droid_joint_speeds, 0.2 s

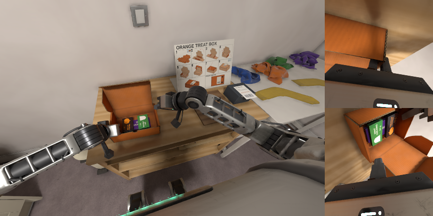R joints 22 40 -39 124 41 -61 56, 439 -81 131, 53 53 -66, -14 82 55, 0. L joints 39 45 -73 120 17 -76 72, 429 149 42, 58 -2 -82, 4 100 0, 9. Torso joints 399. Base. Head -15 50. Camera 113 -21 517, 62 -17 -77, -26 -97 0

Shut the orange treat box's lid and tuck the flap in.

[0.74, -0.19, -0.51, 0.39, -0.24, -1.38, -0.16, 1.00, 0.00, 0.00, 0.00, 0.00, 0.00, 0.00, 0.00, 1.00, 0.000, 0.000, 0.000, 0.00, 0.00, 0.00]
